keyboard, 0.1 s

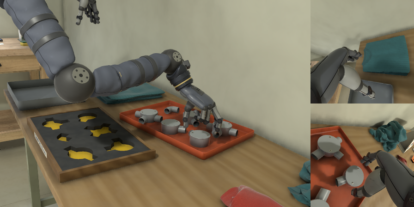R 154 370 898, 0 100 0, 92 0 -39, 77, tips 15 1 124, 24 93 125, 6 93 125, -10 40 66, -21 39 60. L -268 97 1303, 0 100 0, -45 0 -89, 96, tips 15 12 123, 21 -106 124, 4 -106 125, -13 -107 122, -28 -104 102. Base. Camera 433, 1 32 95, 100 -4 0

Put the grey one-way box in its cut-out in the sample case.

R> d1 f5 w1
